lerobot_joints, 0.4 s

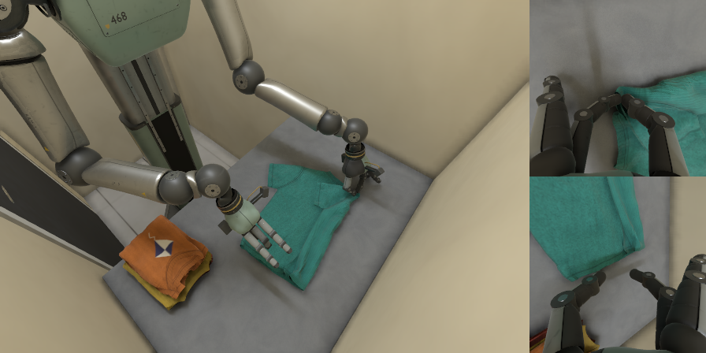R joints 9 14 -24 100 -28 -71 61, 572 -103 122, 49 10 -87, 87 -10 48, 34, tips 0 -27 145, 23 100 131, 0 25 146, -23 100 132. L joints 25 -8 22 61 9 -63 49, 672 278 29, 37 -7 -93, -21 -98 0, 0, tips 0 14 144, 23 -86 142, 0 -1 145, -23 -87 141. Torso joints 907. Base. Camera 757 -273 785, -39 41 -82, 74 67 -2
{"right_j1.pos": 9.4, "right_j2.pos": 13.9, "right_j3.pos": -24.5, "right_j4.pos": 99.8, "right_j5.pos": -28.0, "right_j6.pos": -71.0, "right_j7.pos": 60.7, "right_grip.pos": 27, "right_thumb_x.pos": 0.0, "right_thumb_y.pos": -26.7, "right_thumb_z.pos": 144.8, "right_index_x.pos": 23.0, "right_index_y.pos": 100.5, "right_index_z.pos": 131.1, "right_middle_x.pos": 0.0, "right_middle_y.pos": 25.4, "right_middle_z.pos": 146.5, "right_ring_x.pos": -23.0, "right_ring_y.pos": 99.6, "right_ring_z.pos": 131.8, "left_j1.pos": 25.3, "left_j2.pos": -7.5, "left_j3.pos": 21.5, "left_j4.pos": 61.3, "left_j5.pos": 9.4, "left_j6.pos": -62.9, "left_j7.pos": 49.4, "left_grip.pos": 0, "left_thumb_x.pos": 0.0, "left_thumb_y.pos": 13.8, "left_thumb_z.pos": 144.5, "left_index_x.pos": 23.0, "left_index_y.pos": -86.3, "left_index_z.pos": 141.8, "left_middle_x.pos": 0.0, "left_middle_y.pos": -1.2, "left_middle_z.pos": 145.2, "left_ring_x.pos": -23.0, "left_ring_y.pos": -87.0, "left_ring_z.pos": 141.3, "t1.pos": 907.0, "forward.pos": 0.0, "left.pos": 0.0, "turn_left.pos": 0.0}

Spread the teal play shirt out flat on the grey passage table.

{"right_j1.pos": 9.4, "right_j2.pos": 13.9, "right_j3.pos": -24.5, "right_j4.pos": 99.8, "right_j5.pos": -28.0, "right_j6.pos": -71.0, "right_j7.pos": 60.7, "right_grip.pos": 27, "right_thumb_x.pos": 0.0, "right_thumb_y.pos": -26.4, "right_thumb_z.pos": 144.8, "right_index_x.pos": 23.0, "right_index_y.pos": 103.6, "right_index_z.pos": 128.0, "right_middle_x.pos": 0.0, "right_middle_y.pos": 25.3, "right_middle_z.pos": 146.5, "right_ring_x.pos": -23.0, "right_ring_y.pos": 102.8, "right_ring_z.pos": 128.7, "left_j1.pos": 25.2, "left_j2.pos": -7.6, "left_j3.pos": 20.8, "left_j4.pos": 61.6, "left_j5.pos": 13.2, "left_j6.pos": -61.4, "left_j7.pos": 51.7, "left_grip.pos": 0, "left_thumb_x.pos": 0.0, "left_thumb_y.pos": 1.9, "left_thumb_z.pos": 139.7, "left_index_x.pos": 23.0, "left_index_y.pos": -88.8, "left_index_z.pos": 140.1, "left_middle_x.pos": 0.0, "left_middle_y.pos": 15.0, "left_middle_z.pos": 136.0, "left_ring_x.pos": -23.0, "left_ring_y.pos": -86.9, "left_ring_z.pos": 141.4, "t1.pos": 907.0, "forward.pos": 0.2, "left.pos": 0.0, "turn_left.pos": 0.0}
